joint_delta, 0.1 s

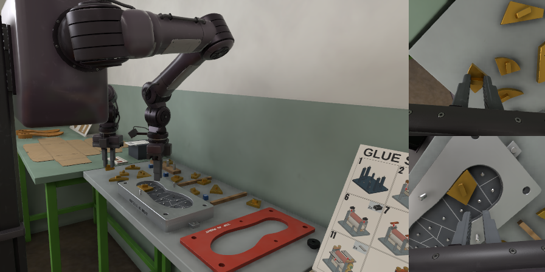R joints 99 -5 -120 98 -57 3 55, 354 71 72, 2 2 -100, 67 74 2, 17. L joints 36 90 -68 124 -62 -17 -17, 293 369 50, 1 0 -100, 69 -72 1, 19. Torso joints 821. Base. Camera -118 -775 399, 61 77 -19, 79 -61 3

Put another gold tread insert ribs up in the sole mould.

R479553511438487507615511 L551406495521410460376481 T504 B500500500
